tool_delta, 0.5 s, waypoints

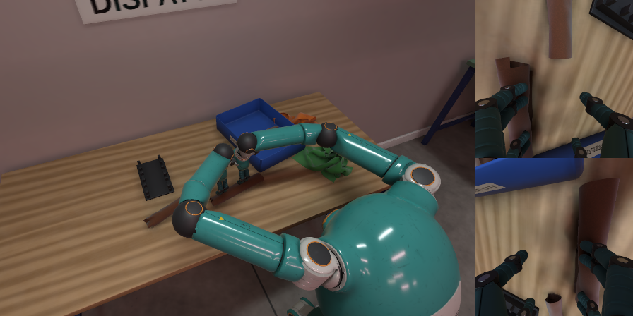R -1 918 804, -18 94 27, 54 33 -78, 81, tips 0 -49 145, 12 48 147, -12 48 146. L -85 915 746, -19 95 27, -54 -33 78, 80, tips 0 49 145, 12 -48 146, -12 -48 146. Base. Camera 977, 1 72 69, 100 -1 0

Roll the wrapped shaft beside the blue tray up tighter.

R500500490500500500501t500500500i500500499m500500500 L500500490500500500499t500501500i500500500m500500500 B500500500
